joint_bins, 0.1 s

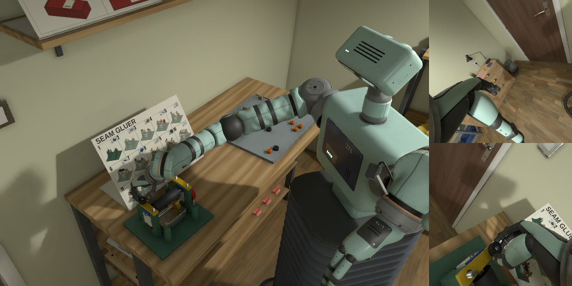R joints 70 22 -45 55 57 -106 111, 658 -159 158, 0 1 -100, 76 -65 -1, 16, tips 7 28 103, 21 57 105, 5 56 104. L joints 116 119 -70 128 137 -115 92, 318 393 475, 0 0 -100, -94 -34 0, 81, tips 13 10 103, 18 -89 104, 3 -90 105. Torso joints 309. Base. Camera 608 659 992, -18 -77 -61, -97 23 0

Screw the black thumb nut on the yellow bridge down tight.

128 128 129 128 128 127 129 2 128 128 128 128 128 128 128 128 128 128 128 128 128 128 128 128 255 128 128 128 128 128 128 128 128 128 128 128 128 128
